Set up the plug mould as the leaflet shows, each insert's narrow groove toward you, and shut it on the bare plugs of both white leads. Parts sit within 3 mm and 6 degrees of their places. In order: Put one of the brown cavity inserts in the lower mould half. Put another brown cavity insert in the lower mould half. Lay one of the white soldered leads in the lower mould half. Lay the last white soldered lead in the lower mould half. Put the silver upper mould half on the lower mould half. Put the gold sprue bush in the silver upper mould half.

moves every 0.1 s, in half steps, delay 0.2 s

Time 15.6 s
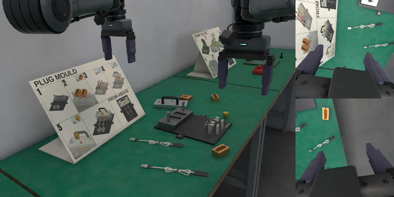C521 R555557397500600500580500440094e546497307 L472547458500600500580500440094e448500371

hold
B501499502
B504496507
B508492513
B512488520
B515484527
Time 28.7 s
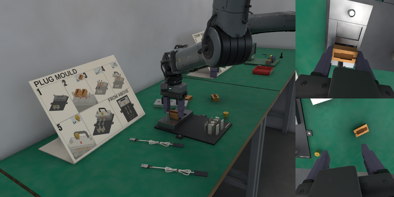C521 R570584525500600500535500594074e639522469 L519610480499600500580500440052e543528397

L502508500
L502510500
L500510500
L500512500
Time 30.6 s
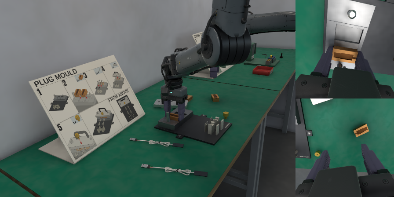C521 R570584525500600500535500594074e639522469 L519614480500600500580500440054e543528398

hold
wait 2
R505520512500496500500 L502474500
R508542523500490500500 L502444498500498500491
R513560533500482500500 L495422492500490500500
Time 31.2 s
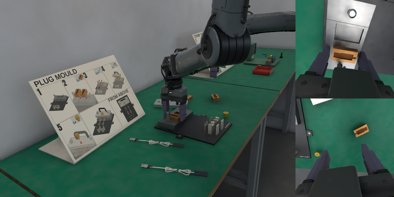C521 R570585526500600500535500594074e639522469 L519613480500600500580500440065e542528398

R515570539500474500500 L488412481500480500482
R517572541500472500500 L485414461500464500500
R517568539500472500500 L478422446500450500473
R512552529502478502500 L470440430498442500500
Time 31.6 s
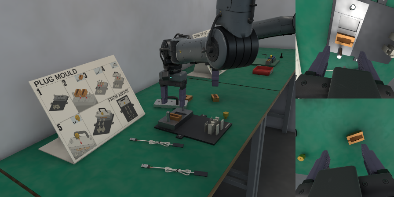C521 R573599534500600500519500598074e638524474 L518595477500600500586500450065e544528392

R508534521502488502500 L463456419498438498470
R505518510500496500500 L463468411500438498500
L462476409500440500500
L460480409498440500500e516490447
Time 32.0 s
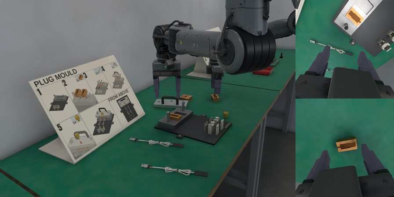C521 R575609540500600500506500600074e638525482 L511583461501600500600499492059e548527380

L460482409498440500500
L461482411500442502500
L465484417500448500500
L473486434498462500500
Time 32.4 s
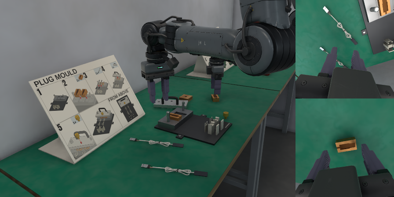C521 R575610540500600500506500600074e637526482 L502578440501600500593499538035e554525369

L480490455498476500500
L488496477
hold
L498500500500500502500
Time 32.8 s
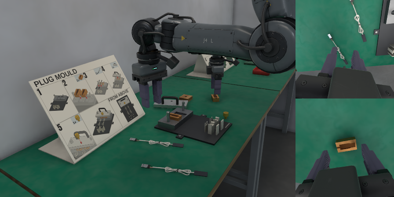C521 R575610539500600500506500600074e638526482 L497576427501600500580499560035e560523365

hold
hold
hold
hold
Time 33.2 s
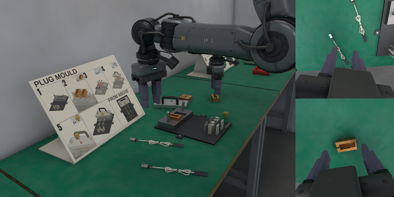C521 R575610540500600500506500600074e638526483 L497576427500600500580500560035e560523365

L500500502
hold
L500500502
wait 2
R500516504
R501534508
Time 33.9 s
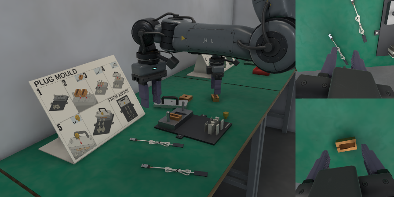C521 R575610540500600500506500600074e638526483 L497576427500600500580500560035e560523365

R500536506
R500532502500498500489
R500524500
R498514500
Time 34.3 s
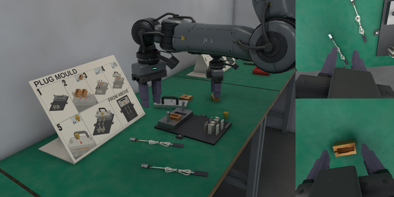C521 R576615541500600500506500600074e637526486 L497576428500600500580500560035e560523365

R500506500
hold
hold
R500500500500500500475
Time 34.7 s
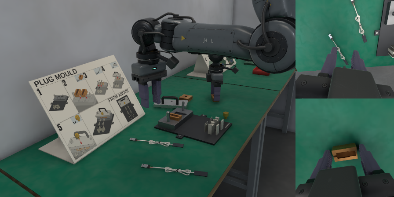C521 R575619541500600500505500600063e637526488 L497576427500600500580500560035e560523365

hold
hold
hold
hold
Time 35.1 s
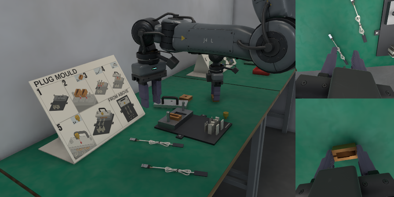C521 R576619541500600500505500600052e637526488 L497576427500600500580500560035e560523365

hold
R500470500
R498436498
R487414489500494500500
R476408474500486500500
R456422455500474500500
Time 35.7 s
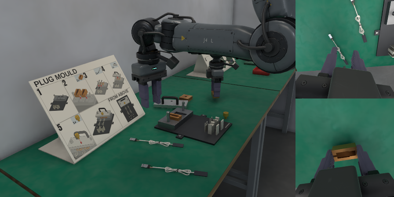C521 R575612540500600500505500600052e637526484 L497576427500600500580500560035e560523365

R439446437500464498500
R428470428500458498500
R424486424500454500500
R423496422498454500500
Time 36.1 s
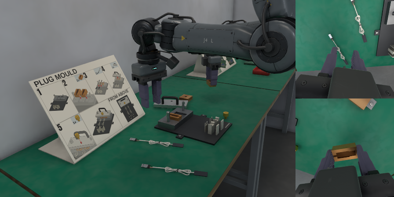C521 R566596531500600500486500599052e636525479 L497576427500600500580500560035e560523365

R423498420498454502500
R423498420498454502500
R423500422500456500500
R421506422500456500500
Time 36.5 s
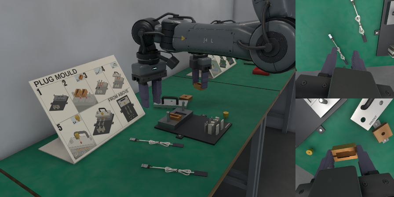C521 R549594513500600500453500588052e632527486 L497576427500600500580500560035e560523365

R426516424498458500500
R436538433498468500500
R450558448500480502500
R474560474500490502500
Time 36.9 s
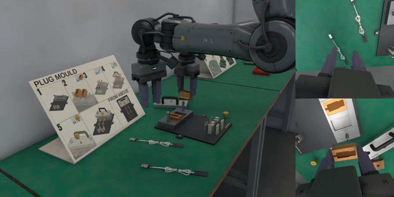C521 R533596496501600500426500567052e619528493 L497576427500600500580500560035e560523365

R494550495
R500528500
R500508500
hold
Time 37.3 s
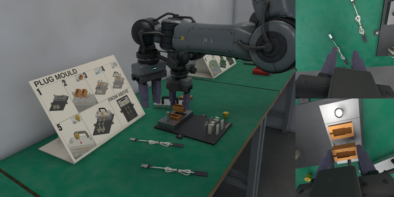C521 R526608489500600500419500559052e609527500 L497576427500600500580500560035e560523365

hold
R500504502
R500510504500498498500
R500512504
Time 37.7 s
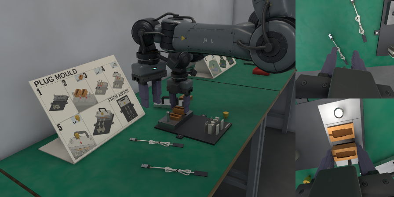C521 R526610489500600500420500560052e609527500 L497576427500600500580500560035e560523365

R500510500500500500500
R500510498
R500510500
R500504500
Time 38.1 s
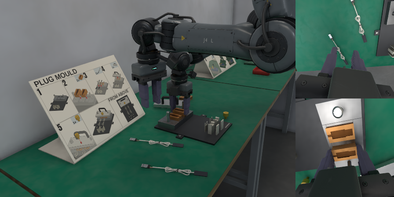C521 R526613489500600500419500559052e608527501 L497576427500600500580500560035e560523365

hold
hold
R502502500500500500513
hold
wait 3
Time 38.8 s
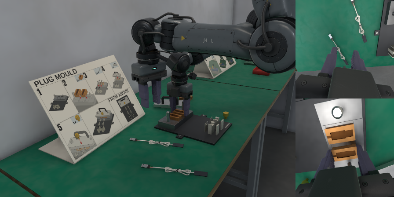C521 R526614489500600500419500559052e608527501 L497576427500600500580500560035e560523365

hold
hold
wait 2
R498474500 L511520487500492500500
R500448502500502500508 L522540472500484500500
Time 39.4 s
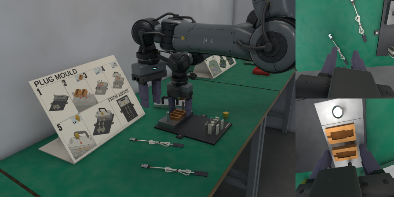C521 R526614489500600500419500559065e608527501 L497576427500600500580500560035e560523365

R515430507500510500500 L533558459500474500500
R528422520500520500516 L536568453500464500500
R545430538500534500500 L538572451500456500500
R554448548500544498500 L536568453498456500500
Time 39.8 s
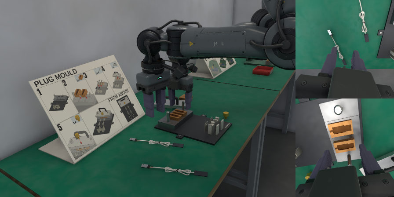C521 R527604490500600500421500562065e612528498 L501583422500600501572500570035e569521366

R539472533500530498500 L524542470498472500500e545484532
L505512490e513490491
R496500500502502500500 L496500496e498496472
Le496498474
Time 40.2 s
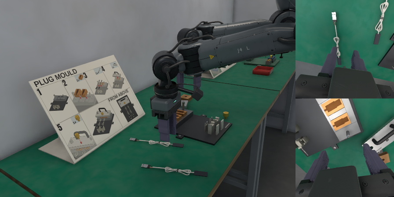C521 R537592498500600500439500579081e623528489 L508597413501600500549499587035e585517377

Le496498478
Le496498480
R513496511500512500508 L507512489500492500500e503494488
R543486537498538500500 L522540472502476500500e523488506
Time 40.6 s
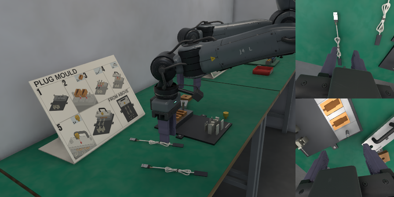C521 R536592498500600500440500580081e623528490 L508597413500600500549500587035e584516371

R569482555498556500511 L531556463502468500500e534488523
R575484560500562500500 L530546469500474500500
R571486562502562500500 L514528481500486500500
R569486563502562500500 L503512490
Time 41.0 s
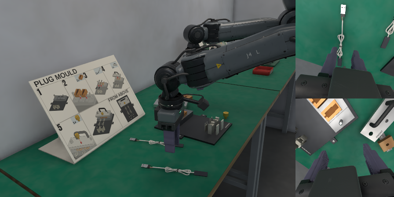C521 R545589505500600499461501592081e630527484 L512604407500600500535500594035e587514372

R571486562500560500500 L500502498500498500500
R569486559500556500500
R560490551500548500500
R545492538502532498500
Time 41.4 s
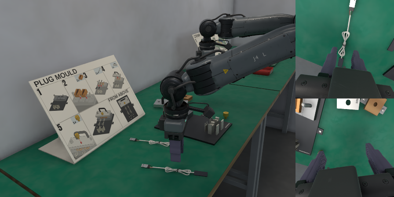C521 R561586519500600500509500600092e638524474 L514608405500600500529500596035e589514374

R526494524502516498500
R511498511500506500500
R502500502
hold
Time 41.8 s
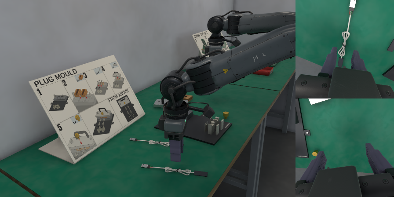C521 R571584528500600500534500594092e638523468 L514608405500600500529500596035e589514374

hold
L500524498
L500546496500502500500
L500552498
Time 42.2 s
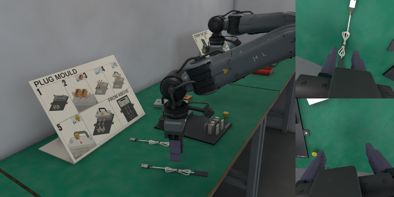C521 R572584528500600500535500594092e637523467 L514608405500600500529500596035e589514374

L500548498500500500492
L500536498
L500522500
L500512500
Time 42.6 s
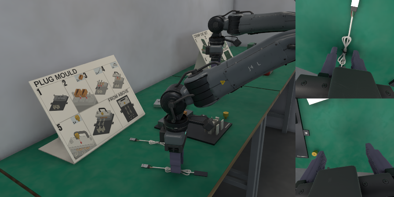C521 R572584528500600500535500594092e637523467 L514619404501600500529500596035e585517376

hold
L500500500500500500500
hold
hold
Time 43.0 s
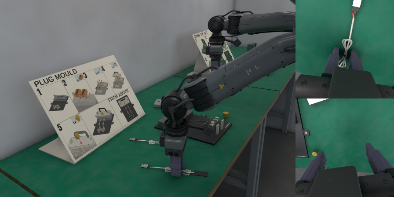C521 R572584528500600500535500594092e637523467 L514621404500600500529500596027e584517376

hold
L500500502500500500503
L500500502500500500473
L500500500
hold
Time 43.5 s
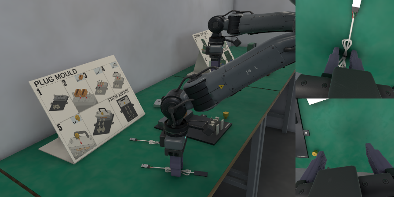C521 R572584528500600500535500594092e637523467 L513621404500600500529500596027e584517376

hold
hold
hold
hold
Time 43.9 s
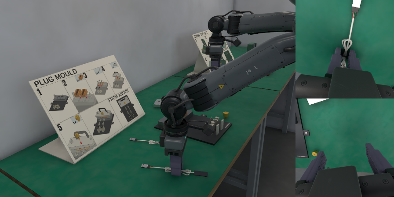C521 R572584528500600500535500594092e637523467 L513621404500600500529500596014e584517376

hold
L500472500
L500442502
L505422512500502500500
L510414525500504498500
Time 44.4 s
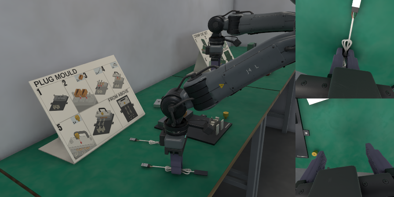C521 R572584528500600500535500594092e637523467 L513619404500600500529500596013e585517376

L516424551500508498500
L524442574500514498500
L533464588500516498500
L536482593500516496500
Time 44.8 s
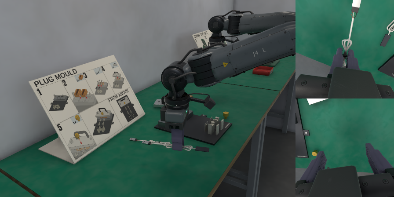C521 R572584528500600500535500594092e637523467 L516601410500600500532500595013e588513368

L538494597500516496500
L538498597500516496500
L538500595498518496500
L536500597498518496500
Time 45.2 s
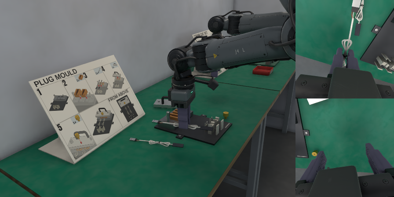C521 R572584528500600500535500594092e637523467 L524596430502600499544500590013e569518358

L534504598500516498500
L536510597500514498500
L533524586500510498500
L528538572502506498500
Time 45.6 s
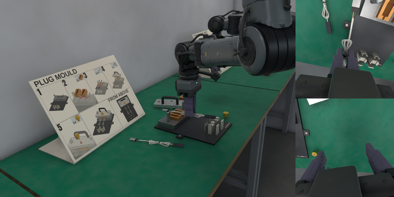C521 R571584528500600500535500594092e638523468 L532597452504600497555501584013e554525369

L517546541502504498500
L505542512
L498524498
L500508498
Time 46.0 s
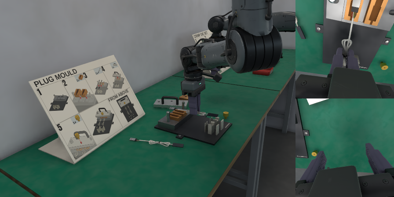C521 R572584528500600500535500594092e638523468 L538605467505600496560500580013e553527384

hold
hold
L498504500
L498508500
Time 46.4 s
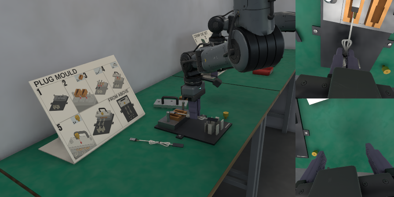C521 R572584528500600500535500594092e637523467 L538608467505600497560500580013e555527385

L498508502
L500508500500500502500
L498506498
L496502496498500502500
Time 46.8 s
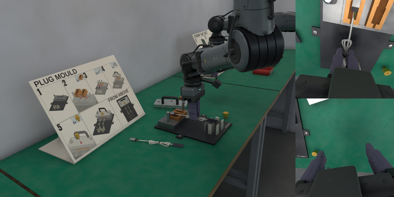C521 R572584528500600500535500594092e637523467 L537609467505600496560500580013e555527386

L498500498491500507500
L498502500485500511500
L498502500481502514500
L500500500483502511500
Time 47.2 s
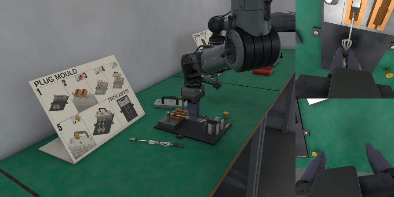C521 R572584528500600500535500594092e637523467 L537610466502600493560504580013e552528387

L500500500491500507500
hold
hold
L500500500
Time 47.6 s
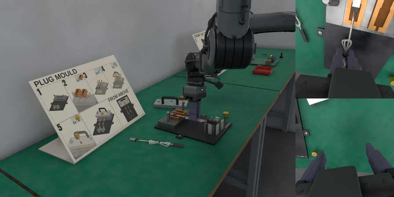C521 R572584528500600500535500594092e637523467 L537610467493598482559518578013e543528392

hold
L500502500498500502500
L500504500498500504500
L498506500502500506500
L500506500504500506500
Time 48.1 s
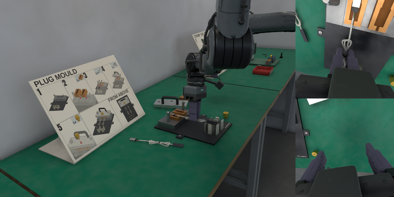C521 R572584528500600500535500594092e637523467 L537611466493598482559519578013e543528393

L500504500504498504500
hold
hold
L500500498500500500511
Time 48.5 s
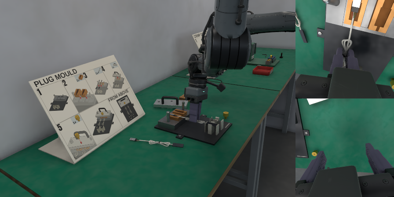C521 R572584528500600500535500594092e637523467 L537612466489598484558519579013e542528392

hold
hold
L500500500
hold
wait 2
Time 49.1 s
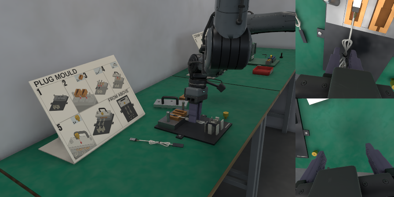C521 R572584528500600500535500594092e637523467 L537612466489598484558519579024e542528392

hold
L500476500
L492454497500500500506
L454464472502494498500
L417486447506488496511
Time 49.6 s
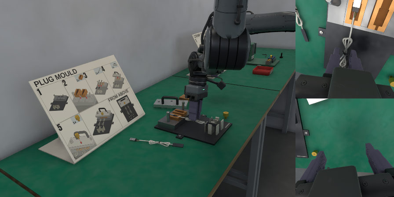C521 R572584528500600500535500594092e637523467 L537608466489598484558519579024e541528391

L407502439509482493500
L411508445513476493500
L416512451515472493500
L420512450516474495500
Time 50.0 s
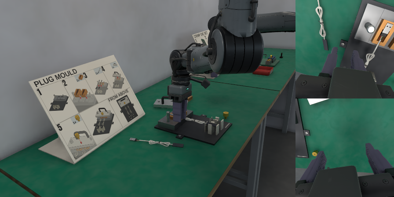C521 R571584528500600500535501594092e637523467 L519605456495599489550512586035e542527380

L436510459512480497500
L456508472508488497500
L477506488504494500500
hold
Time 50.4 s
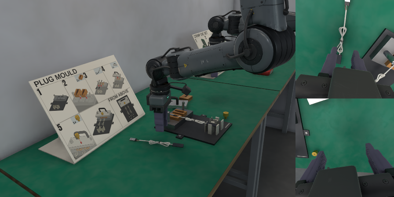C521 R572584528500600500535500594092e637523467 L504607446500600499534501594035e558527380

L500500500
hold
L500502500
L500524500
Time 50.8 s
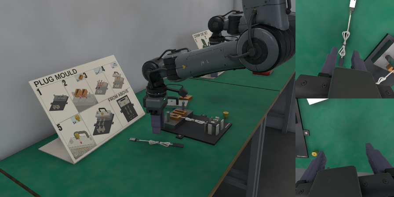C521 R572584528500600500535500594092e637523467 L502608445500600500533500594035e560526382

L500546498
L500552498
L500548498500500500492
L502536500
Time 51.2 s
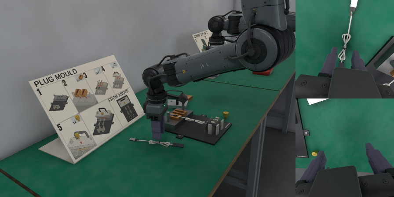C521 R572584528500600500535500594092e637523467 L502615445500600500533500595035e560527384

L500522500
L500510500
hold
hold
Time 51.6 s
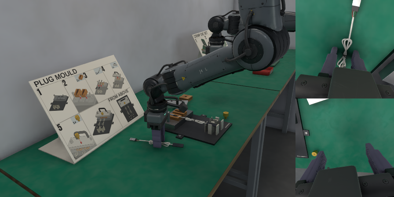C521 R572584528500600500535500594092e637523467 L502621445500600500533500595034e559527387

L500502500500500500473
hold
hold
hold
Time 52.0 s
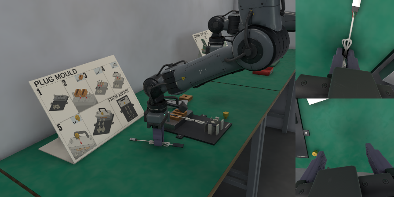C521 R572584528500600500535500594092e637523467 L502621445500600500533500594013e559527387

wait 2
L502472500
L504440502
L515420511500504498500
L530412524498508498500
